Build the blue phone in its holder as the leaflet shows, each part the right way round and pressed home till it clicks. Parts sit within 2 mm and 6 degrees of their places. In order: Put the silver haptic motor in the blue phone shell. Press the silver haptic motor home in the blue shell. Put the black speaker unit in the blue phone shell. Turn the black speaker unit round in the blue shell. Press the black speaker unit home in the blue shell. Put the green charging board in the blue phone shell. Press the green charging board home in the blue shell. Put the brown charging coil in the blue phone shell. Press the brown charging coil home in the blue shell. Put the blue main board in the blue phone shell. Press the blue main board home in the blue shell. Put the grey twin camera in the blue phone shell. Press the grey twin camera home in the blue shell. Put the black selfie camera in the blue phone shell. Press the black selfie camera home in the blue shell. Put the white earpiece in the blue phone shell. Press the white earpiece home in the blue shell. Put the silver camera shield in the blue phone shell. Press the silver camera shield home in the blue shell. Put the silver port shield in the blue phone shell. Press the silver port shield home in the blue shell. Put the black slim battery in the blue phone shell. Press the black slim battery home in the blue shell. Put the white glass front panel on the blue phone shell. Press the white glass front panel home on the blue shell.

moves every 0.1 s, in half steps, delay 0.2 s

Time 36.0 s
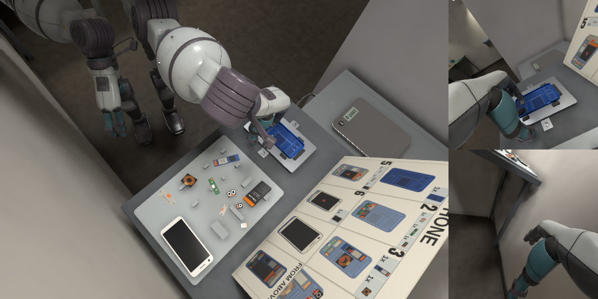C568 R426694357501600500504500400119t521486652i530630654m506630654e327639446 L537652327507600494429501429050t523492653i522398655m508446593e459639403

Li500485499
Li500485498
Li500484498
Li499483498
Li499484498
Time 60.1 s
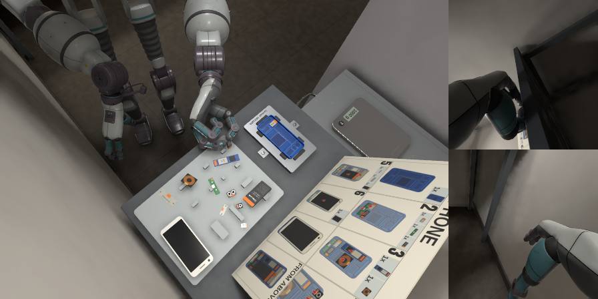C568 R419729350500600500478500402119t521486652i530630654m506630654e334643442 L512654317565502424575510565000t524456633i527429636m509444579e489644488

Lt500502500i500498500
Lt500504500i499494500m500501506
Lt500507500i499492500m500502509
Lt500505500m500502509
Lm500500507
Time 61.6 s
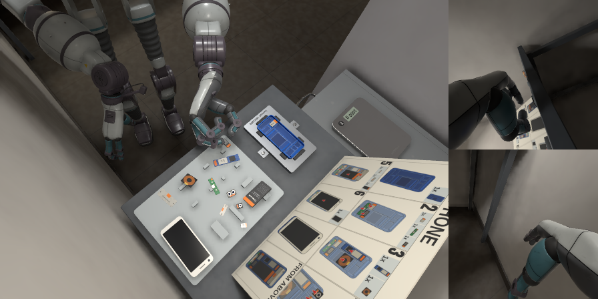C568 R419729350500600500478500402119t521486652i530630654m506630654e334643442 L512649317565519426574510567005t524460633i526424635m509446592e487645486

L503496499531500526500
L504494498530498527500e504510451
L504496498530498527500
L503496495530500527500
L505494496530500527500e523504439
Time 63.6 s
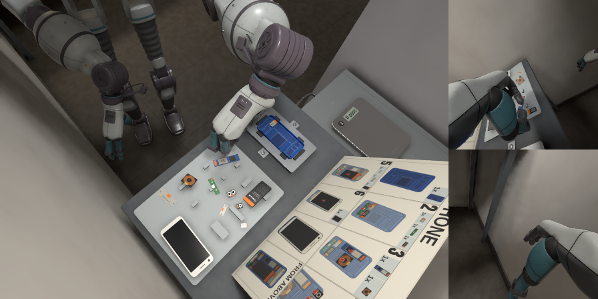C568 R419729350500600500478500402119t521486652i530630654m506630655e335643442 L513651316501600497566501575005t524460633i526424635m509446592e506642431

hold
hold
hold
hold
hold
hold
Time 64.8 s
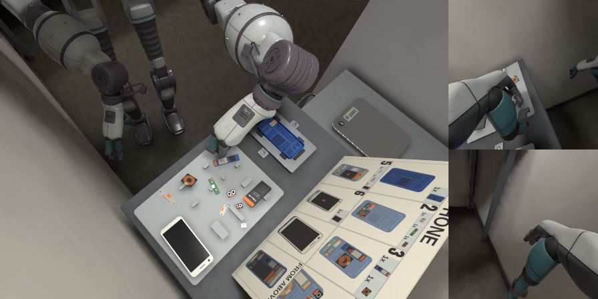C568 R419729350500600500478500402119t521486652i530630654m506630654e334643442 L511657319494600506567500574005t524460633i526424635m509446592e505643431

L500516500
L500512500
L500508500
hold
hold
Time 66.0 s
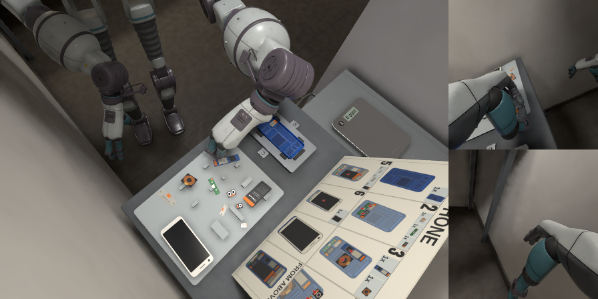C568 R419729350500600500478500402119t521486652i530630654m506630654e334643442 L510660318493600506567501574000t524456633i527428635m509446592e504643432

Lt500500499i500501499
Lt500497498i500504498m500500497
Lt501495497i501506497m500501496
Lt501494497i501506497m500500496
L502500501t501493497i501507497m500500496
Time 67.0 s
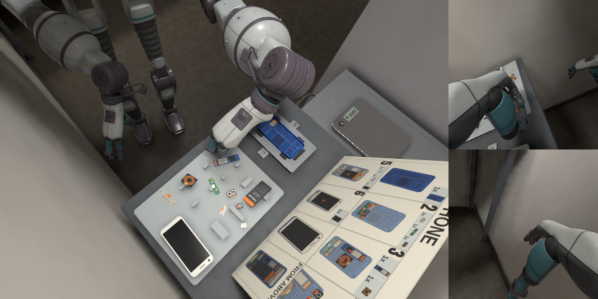C568 R419729350500600500478500402119t521486652i530630654m506630654e334643442 L510657319493600506568500574000t524456633i527429636m509446584e505643432

L531474511500548500500e616450490
L541488513500560500500e645428496
L545498515502564501500m500498498e647414492
L545500515501564503500e635406485
L542502516501564503500e617404479
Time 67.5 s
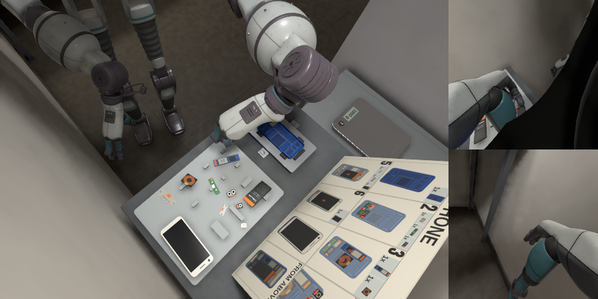C568 R419729350500600500478500402119t521486652i530630654m506630654e335643442 L517652321497600507591499541000t524456633i527429636m509445579e531629429

L542500516501566503500e602402470
L542500516501566503500e587402464
L542502516501564503500e575404461
L544500517502564501500e562406458
L544500517502566501500e552408456
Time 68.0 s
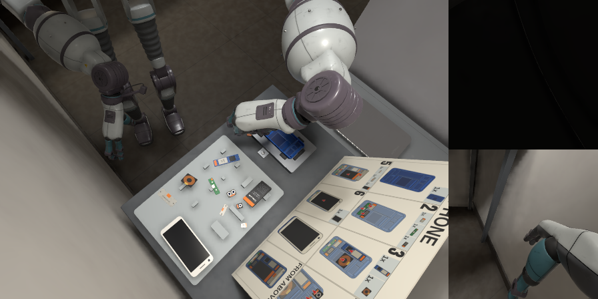C568 R419729350500600500478500402119t521486652i530630654m506630654e334643442 L527652325501600508599500486000t524456633i527429636m509444578e555606422

L540502515502562501500e542416457
L536502514502556501500e532424463
L530504513503546499500e523438469
L521502508500534500500e517450475
L513504505500520500500e512468484
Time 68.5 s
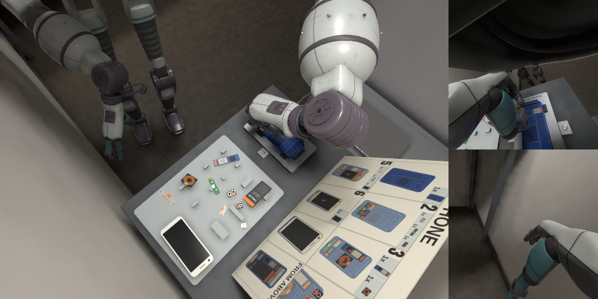C568 R419729350500600500478500402119t521486652i530630654m506630655e335643442 L537652328505600507580500439000t524456633i527429636m509444578e565586412

L508500502
hold
hold
hold
hold
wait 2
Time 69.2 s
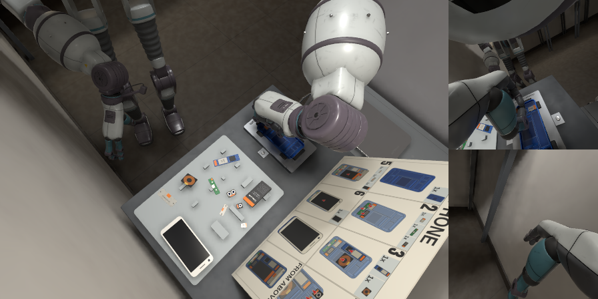C568 R419729350500600500478500402119t521486652i530630654m506630655e334643442 L539653329506600506574500433000t524456633i527429636m509444578e566582411

L498508499
L497516501500502500500
L497518501
L497514501
L500510500
L499508502
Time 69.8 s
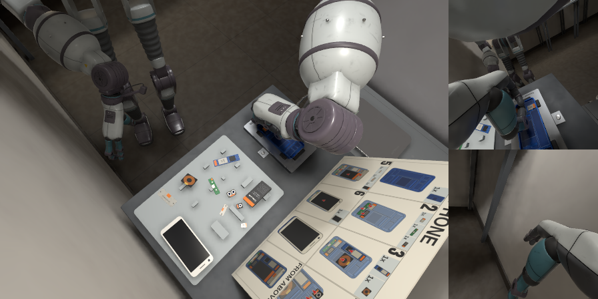C568 R419729350500600500478500402119t521486652i530630654m506630654e334643442 L538656329506600506573500432000t524456633i527429636m509444578e566583410

L500504500
hold
hold
Lt501497499i501504498
L500500500t500499500i500500501
L500494500t500501500i500499500
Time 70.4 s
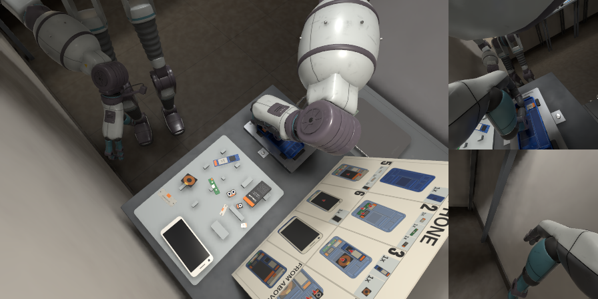C568 R419729350500600500478500402119t521486652i530630654m506630655e334643442 L538657329506600506573500432000t524456633i527429636m509444578e565583410

L500486500
L500476500t500502500i500498500m500500501e511476497
L501468498t500505500i499494500m500501506e516462496
L507464492498500499500t500508500i499492500m500501507e516462496
L513468487494500499500t500510500i498490499m500500507
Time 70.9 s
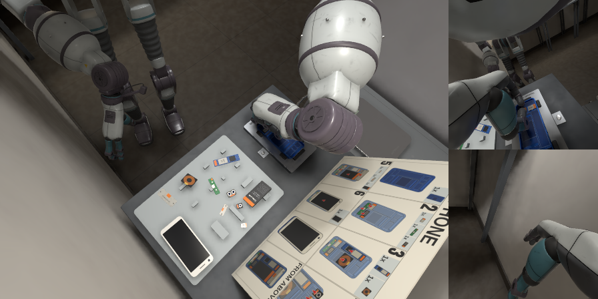C568 R419729350500600500478500402119t521486652i530630654m506630655e334643442 L538654329506600506573500432001t524458633i527428636m509444579e567579410

L521476477488500497500t500510501i498490500m500500507
L526484471483500497500t501511501i499489500m500501506
L526492469483500497500t500511504i499489502m500501505
L525496470486500496500t497511510i498490508
L520496475t495510514i497493511
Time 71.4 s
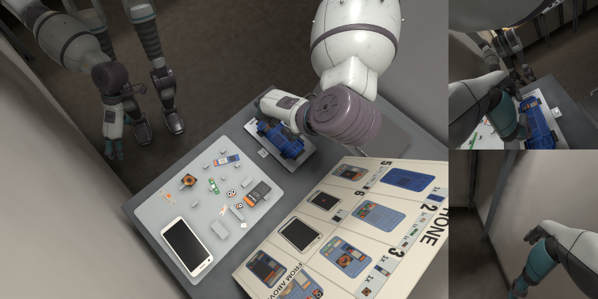C568 R419729350500600500478500402119t521486652i530630654m506630654e334643442 L542647324508600497573493432024t524473634i525411636m509445591e569575410

L516500481496500500500t498509514i497490516
L509500489t501510509i499491511
L505500496498500499500i500492505
Lt502503501
Lt500501500
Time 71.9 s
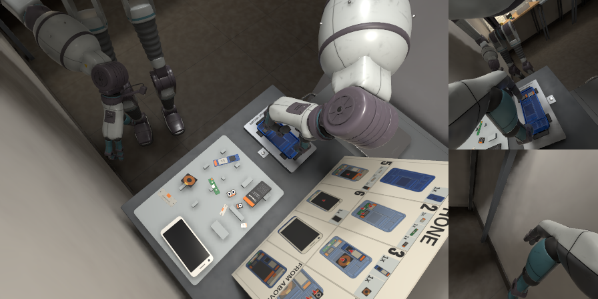C568 R419729350500600500478500402119t521486652i530630654m506630654e334643442 L546647319509599492573488433050t522490653i521394654m509446592e569575409

hold
Lt499501500
hold
L498502499
L496508495
L493514491
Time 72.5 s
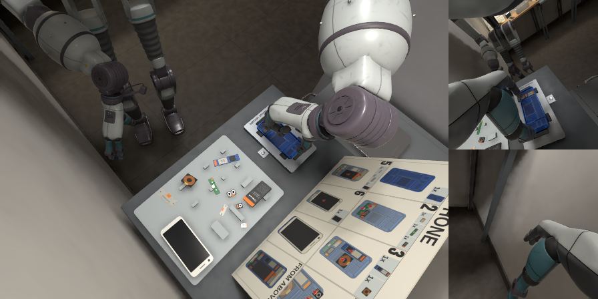C568 R419729350500600500478500402119t521486652i530630654m506630655e334643442 L546647318509599492573488433053t521492653i521392654m509446592e569575409

L493516491
L496514495
L498510499
L500508500
hold
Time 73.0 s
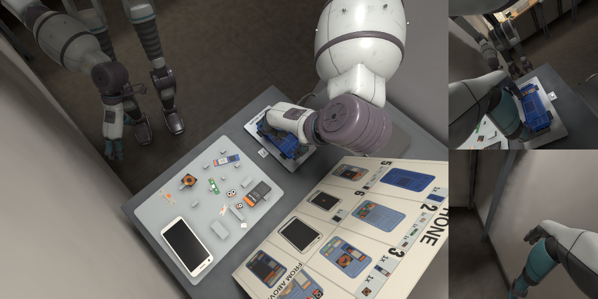C568 R419729350500600500478500402119t521486652i530630654m506630654e334643442 L545650317509599492573488433053t521492653i521392654m509446592e568576407

R500500500
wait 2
L501504503
L502504504
L504504505
L506504506i500499501
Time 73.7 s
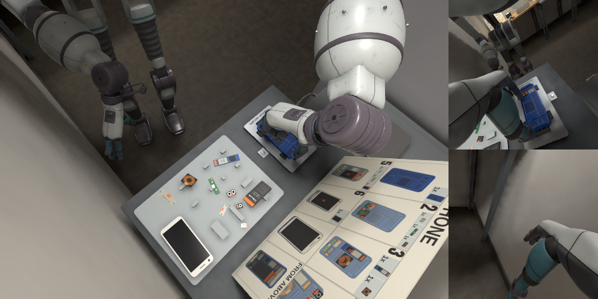C568 R419729350500600500478500402119t521486652i530630654m506630655e334643442 L545650317508599492573488433053t521492653i521393654m509446592e567576407

L506504506
L506506506
L506506506i501499500
hold
L504506505i502499500
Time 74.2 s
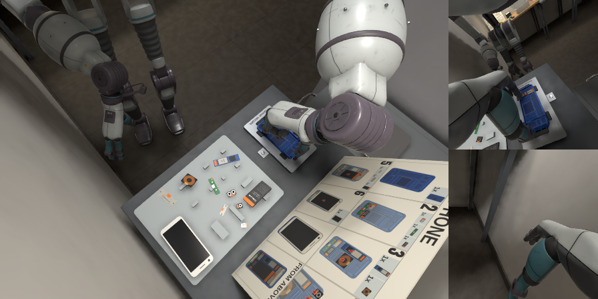C568 R419729350500600500478500402119t521486652i530630654m506630654e334643442 L546650318508599492573488433053t521492653i520392655m509446592e568576408

hold
L503504502i502500500
L502500501
L502496501i502500500
L502492501
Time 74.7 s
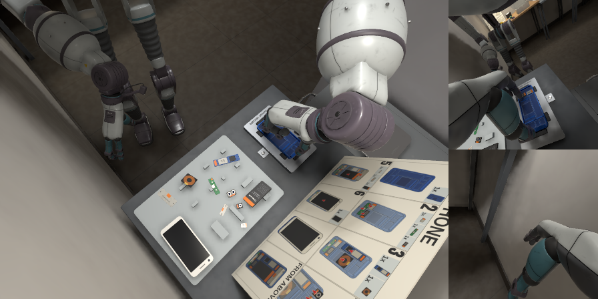C568 R419729350500600500478500402119t521486652i530630654m506630654e334643442 L547650319508599492573489433054t521493653i521391655m509446592e568576409

L500484500
L498482499i499500500
L498486499
hold
hold
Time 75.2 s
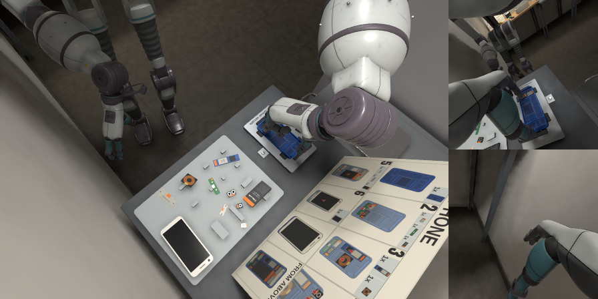C568 R419729350500600500478500402119t521486652i530630654m506630654e334643442 L547647319509599492573488433053t521493653i522391655m509446592e569575409

hold
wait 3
L496506495
L492512493
L492516493
L494516494
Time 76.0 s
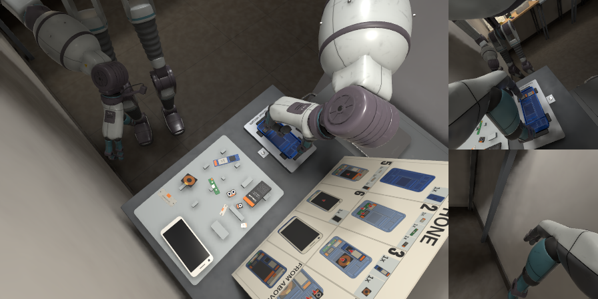C568 R419729350500600500478500402119t521486652i530630654m506630654e334643442 L546647318509599492573488433053t521493653i522391655m509446592e568576408

L498514496e497498493
L498512499
hold
Li500501500
hold
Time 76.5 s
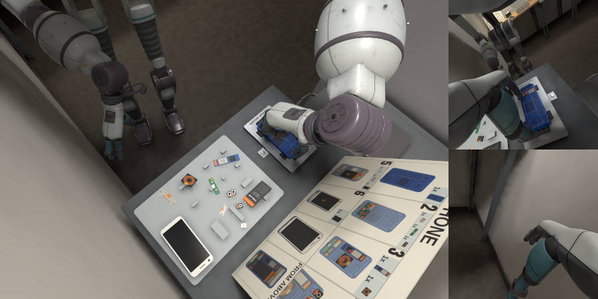C568 R419729350500600500478500402119t521486652i530630654m506630654e334643442 L545650317509599492573488433053t521492653i522391655m509446592e567576407

hold
L502506501
L503506502i499500500
L507506504
L507506504
L506506506
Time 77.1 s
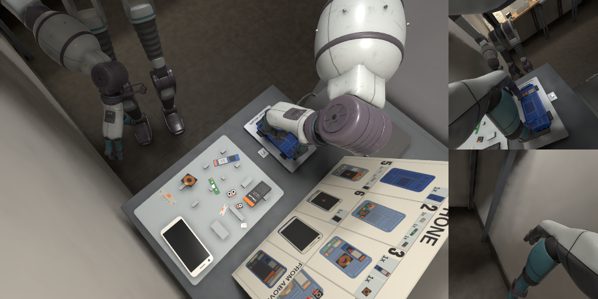C568 R419729350500600500478500402119t521486652i530630654m506630654e334643442 L545650317508599492573489433053t521493653i520392654m509446592e568576407

L506504506i501500500
L506504506i502500500
L507504504
hold
hold
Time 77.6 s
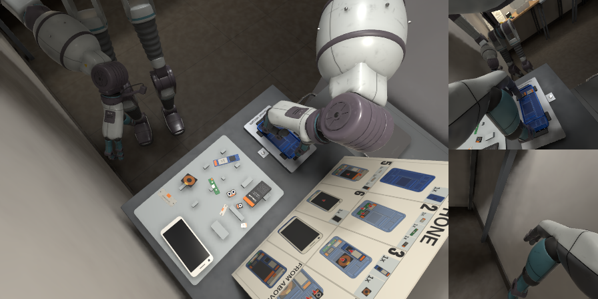C568 R419729350500600500478500402119t521486652i530630654m506630655e334643442 L546650318508599492573488433053t521493653i521391654m509446592e568576409

Li502501501
L501500503
L501496503
L502492501i501501500
L500486500
L498482499i499500500
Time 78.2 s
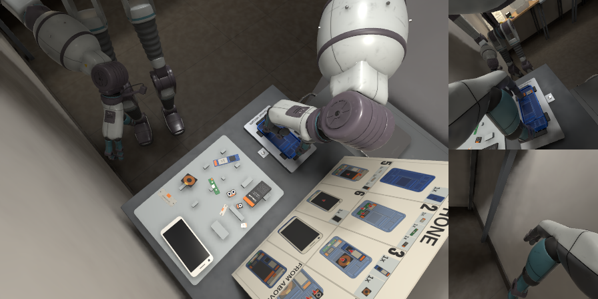C568 R419729350500600500478500402119t521486652i530630654m506630654e334643442 L547649319509599492573488433053t521493653i523392655m509446592e569575409

L498488499
hold
hold
hold
hold
hold
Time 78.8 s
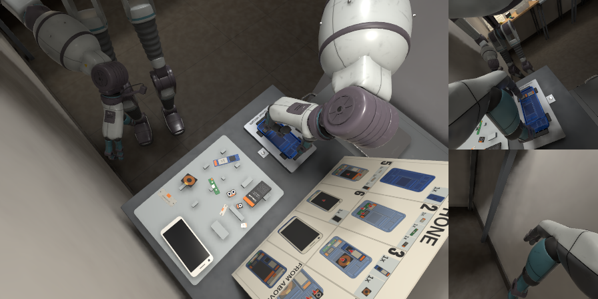C568 R419729350500600500478500402119t521486652i530630654m506630654e334643442 L547647318509599492573488433053t521493653i522392655m509446592e569575409

L500500500
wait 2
L498504496
L492510493
L491516492
L493516496
L497512498
L498510499
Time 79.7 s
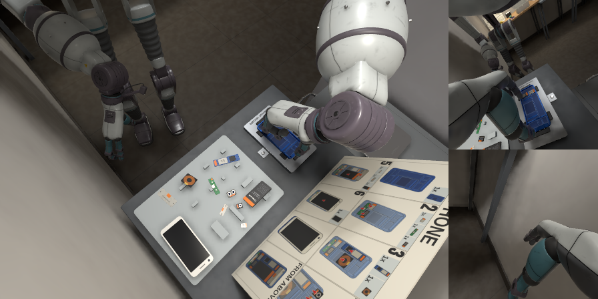C568 R419729350500600500478500402119t521486652i530630654m506630655e334643442 L545649317509599492573488433053t521493653i522392655m509446592e568576408

hold
hold
hold
L502506501i499499499
hold
hold
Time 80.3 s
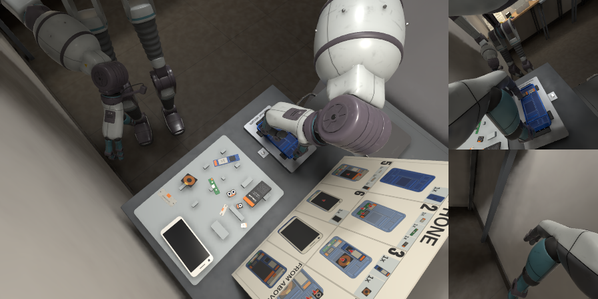C568 R419729350500600500478500402119t521486652i530630654m506630654e334643442 L545650317509599492573488433053t521493653i522393655m509446592e567576407

L502504501i500499500
L503504502
L504504505
L506504506
L506504506
L506504506
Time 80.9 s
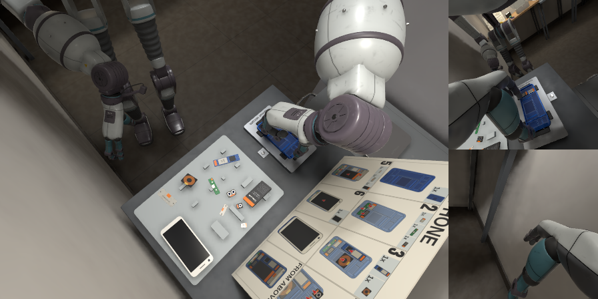C568 R419729350500600500478500402119t521486652i530630654m506630654e334643442 L546650318509599492573488433053t521493653i521392654m509446592e568576408

L506504506
Li501500501
hold
Li502500501
L502502501
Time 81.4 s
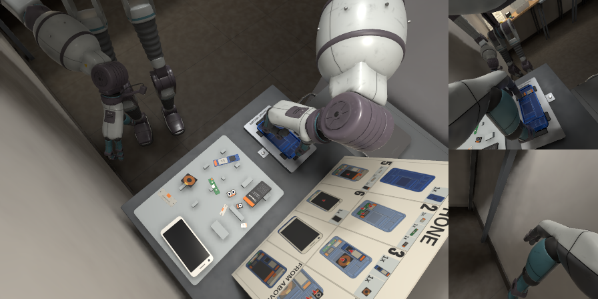C568 R419729350500600500478500402119t521486652i530630654m506630655e334643442 L546650318509599492573488433053t521493653i520391655m509446592e568576409

L503498502
L503494502
L502488501
L498482499
L497484498i499501499
L498492499
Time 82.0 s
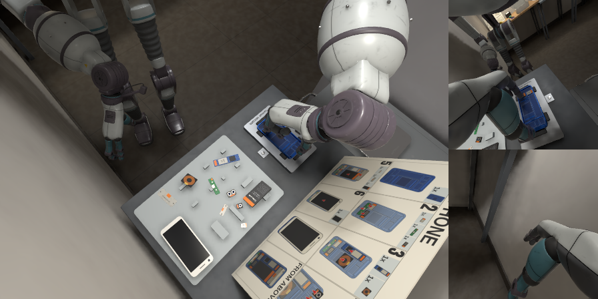C568 R419729350500600500478500402119t521486652i530630654m506630654e334643442 L547648319509599492573488433054t521493653i522391655m509446592e569575409

hold
hold
hold
hold
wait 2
L497506498
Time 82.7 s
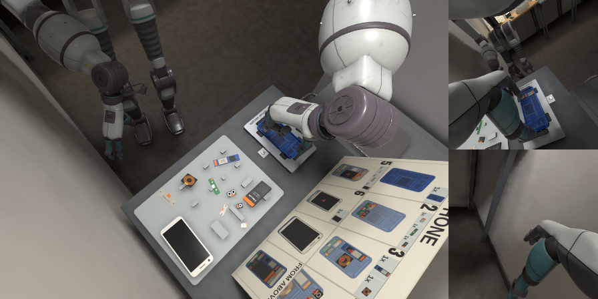C568 R419729350500600500478500402119t521486652i530630654m506630655e334643442 L547647318509599492573488433053t521493653i521392654m509446592e569575409

L494512494
L492516493
L494514494
L495512497
L498510499
L500508500
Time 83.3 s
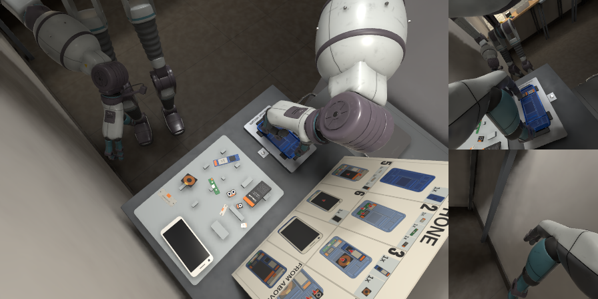C568 R419729350500600500478500402119t521486652i530630654m506630654e334643442 L545649317509599492573488433053t521493653i521392654m509446592e567576408

hold
hold
Li500499501
hold
L502504501498500499500
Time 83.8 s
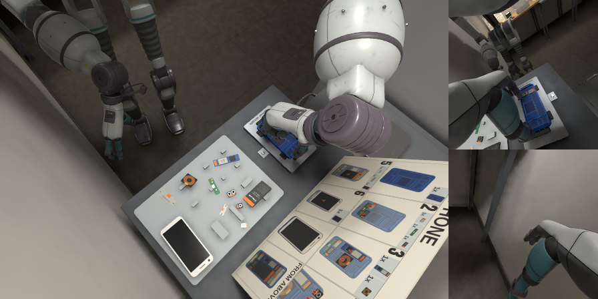C568 R419729350500600500478500402119t521486652i530630654m506630654e334643442 L545650317508599492573489433053t521493653i521393654m509446592e567577407

L503506502i500498500
L504506505
L504506505
L506506506
L507506504i501497500
